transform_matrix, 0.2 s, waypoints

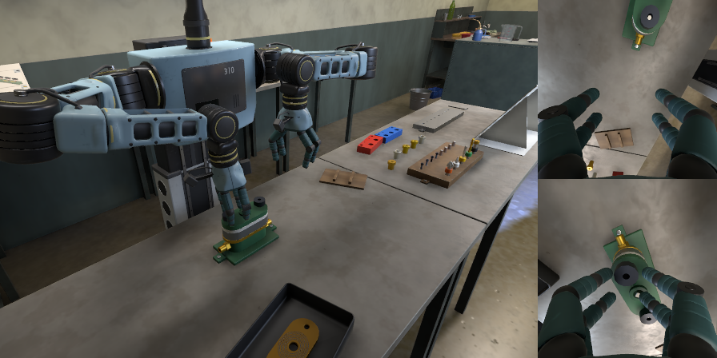R 328 -130 118, 4 10 -99, -92 40 0, 35, tips 18 -26 131, 19 26 131, -19 24 130, -19 -24 130. L 328 72 190, 0 0 -100, -97 -25 0, 69, tips 18 43 131, 19 -42 131, -19 -43 131, -19 42 131. Base. Camera 834 -503 554, -63 60 -49, 70 72 -2
right matrix: -0.401 -0.915 0.038 0.328 -0.910 0.403 0.096 -0.130 -0.103 0.004 -0.995 0.118; gripper: 0.035; thumb: 0.018 -0.026 0.131; index: 0.019 0.026 0.131; middle: -0.019 0.024 0.130; ring: -0.019 -0.024 0.130
left matrix: 0.247 -0.969 0.004 0.328 -0.969 -0.247 0.003 0.072 -0.002 -0.005 -1.000 0.190; gripper: 0.069; thumb: 0.018 0.043 0.131; index: 0.019 -0.042 0.131; middle: -0.019 -0.043 0.131; ring: -0.019 0.042 0.131
base: 0.000 0.000 0.000

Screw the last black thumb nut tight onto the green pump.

right matrix: 0.219 -0.975 -0.026 0.318 -0.969 -0.221 0.109 -0.129 -0.112 0.001 -0.994 0.119; thumb: 0.018 -0.025 0.130; index: 0.019 0.025 0.131; middle: -0.019 0.025 0.131; ring: -0.019 -0.025 0.131
left matrix: 0.247 -0.969 0.005 0.329 -0.969 -0.247 0.003 0.072 -0.002 -0.005 -1.000 0.190; index: 0.019 -0.043 0.131; ring: -0.019 0.043 0.131
